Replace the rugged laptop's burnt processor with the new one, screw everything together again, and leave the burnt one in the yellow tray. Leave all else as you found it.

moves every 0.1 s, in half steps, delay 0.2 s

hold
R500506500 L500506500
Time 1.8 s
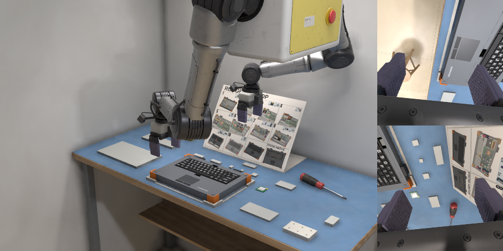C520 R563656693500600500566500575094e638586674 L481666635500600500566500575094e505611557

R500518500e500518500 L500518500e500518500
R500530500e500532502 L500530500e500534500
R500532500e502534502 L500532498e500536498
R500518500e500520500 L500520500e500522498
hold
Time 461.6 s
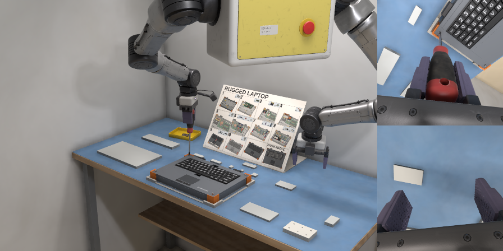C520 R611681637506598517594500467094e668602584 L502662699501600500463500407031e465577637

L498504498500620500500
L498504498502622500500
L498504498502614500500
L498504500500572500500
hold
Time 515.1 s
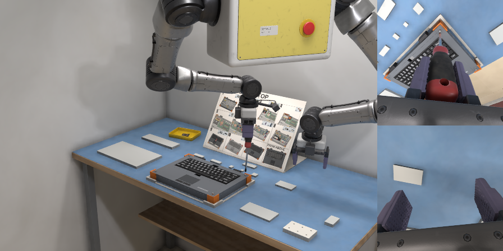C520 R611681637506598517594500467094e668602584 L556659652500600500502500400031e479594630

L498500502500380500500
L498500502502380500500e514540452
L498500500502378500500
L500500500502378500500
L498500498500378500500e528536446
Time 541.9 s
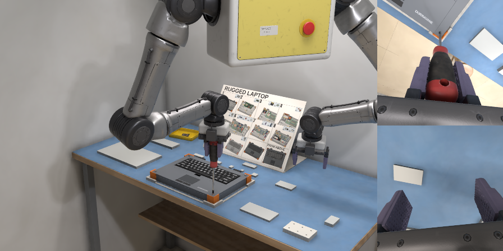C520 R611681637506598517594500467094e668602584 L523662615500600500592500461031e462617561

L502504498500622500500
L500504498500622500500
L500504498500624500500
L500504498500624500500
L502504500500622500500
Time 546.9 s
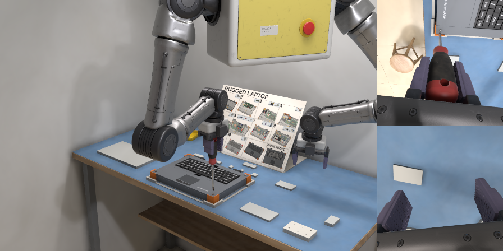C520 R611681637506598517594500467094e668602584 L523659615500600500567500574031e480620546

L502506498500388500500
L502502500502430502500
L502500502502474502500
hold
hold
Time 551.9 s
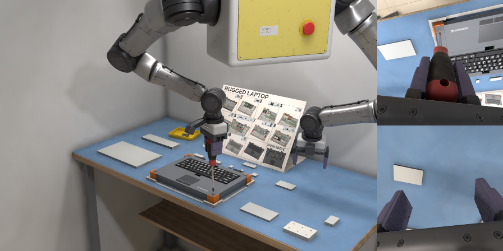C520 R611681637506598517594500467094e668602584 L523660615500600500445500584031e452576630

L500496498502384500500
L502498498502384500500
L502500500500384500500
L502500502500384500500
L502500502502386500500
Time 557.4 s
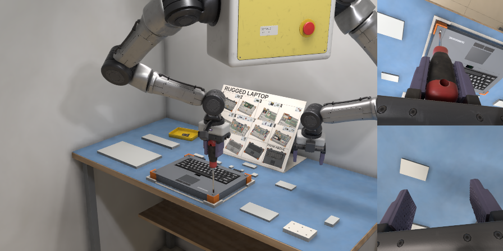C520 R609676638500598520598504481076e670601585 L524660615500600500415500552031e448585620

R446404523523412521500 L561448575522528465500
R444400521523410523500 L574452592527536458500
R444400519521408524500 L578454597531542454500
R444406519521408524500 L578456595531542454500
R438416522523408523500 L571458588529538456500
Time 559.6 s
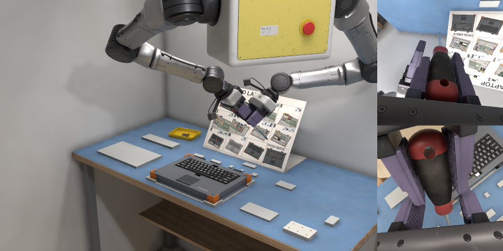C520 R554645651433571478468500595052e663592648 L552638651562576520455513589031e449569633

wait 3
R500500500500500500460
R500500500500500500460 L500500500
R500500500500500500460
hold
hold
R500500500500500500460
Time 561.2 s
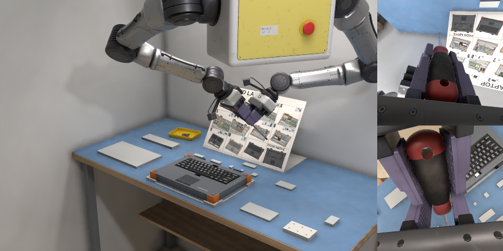C520 R554645651433571478469500595030e663592648 L552638650562576520456513589031e449569633

hold
hold
hold
L494492497
L477474493
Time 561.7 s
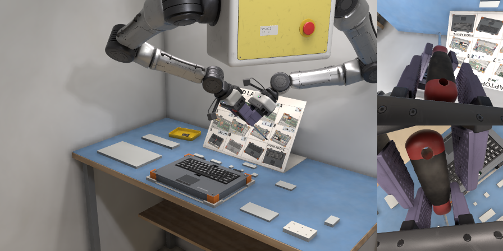C520 R554645651433571478468500595030e663592648 L552638650562576520456513589052e449569633

L456452487
L437434481
R508504499500502498500 L433434478e436438469
R522516497497510492500 L443454481e446452468
R546536494494522485500 L464476486
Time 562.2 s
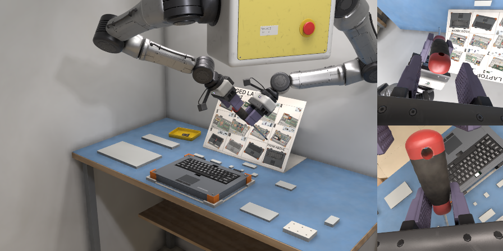C520 R554645651433571478469500595030e663592648 L542626647562576521455513589052e440561630

R574558493493536475500 L485492494
R596574490492548469500
R605582487490554465500
R607584487490554465500
R609586489489554463500
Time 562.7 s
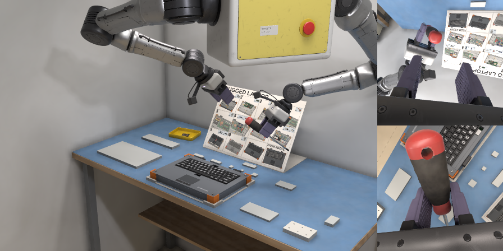C520 R571658649444582492499509600030e671591639 L535622645562576520456513589052e432554625

R613586488489554463500
R613584486489556463500
R613584484489556463500
R609584483489554463500
R599580484490548467500
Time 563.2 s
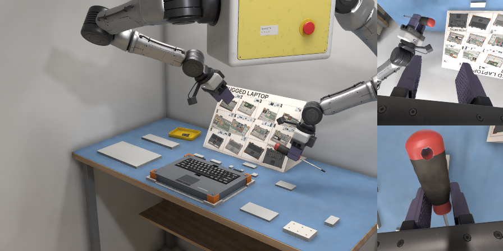C520 R601681646473596504551511585030e678592623 L535622645562576520456513589052e432554626

R579576488491538473500
R553564492494526483500
R524542497499514490500
R508522499
R502510500
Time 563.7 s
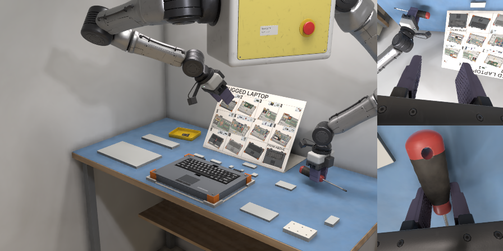C520 R622701642498600502579501562030e675597614 L535622645562576520455513589052e432554626

R500502500
hold
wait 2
R500508502
R500516502498500500500
R500518502
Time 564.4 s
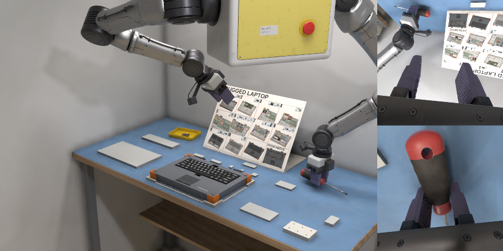C520 R622703642499600502579500561030e674599613 L535622645562576520456513589052e432554626

R500516502
R500514500
R500510498
R500504500
hold
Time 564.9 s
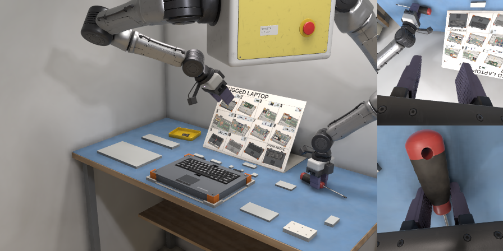C520 R622707643499600501579500561030e671601614 L535622645562576520456513589052e432554626

hold
hold
R502502500
hold
hold
R502502502500500500522
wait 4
R498500498
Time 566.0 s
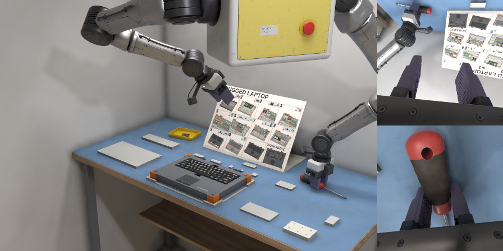C520 R622707643498600501579501561033e671601614 L535622645562576520456513589052e433554626

hold
hold
R500492500
R500476500
R502456500
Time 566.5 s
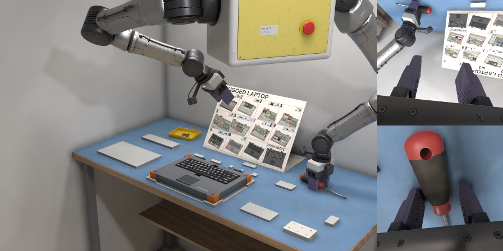C520 R622708643498600502579500561052e671601614 L535622645562576520456513589052e432554626

R500438500
R500426500
R500422502
R500432500
R500448500
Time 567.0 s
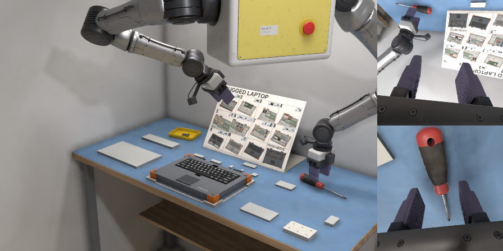C520 R622695643498600502579500561052e678594614 L535622645562576520456513589052e432554626

R500468498 L498500500
R500486500
hold
hold
R500500500
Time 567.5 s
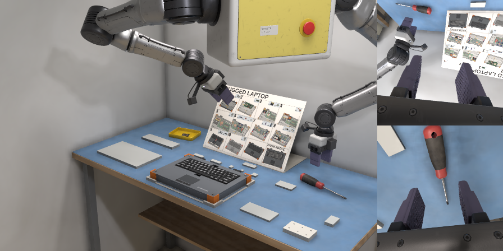C520 R622683643498600502579500561052e683588616 L535622645562576520456513589052e432554625

hold
hold
hold
hold
hold
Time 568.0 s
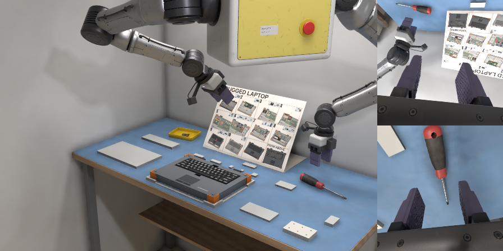C520 R622683643498600502579500561052e683588616 L535622645562576520456513589052e432554625

hold
hold
hold
hold
hold
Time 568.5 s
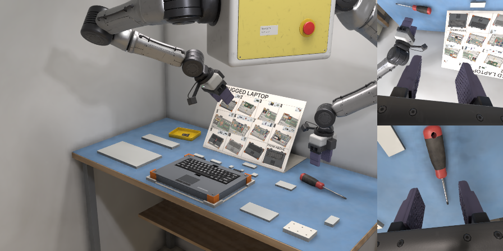C520 R622683643498600502579500561052e683588616 L535622645562576520456513589052e432554626

done
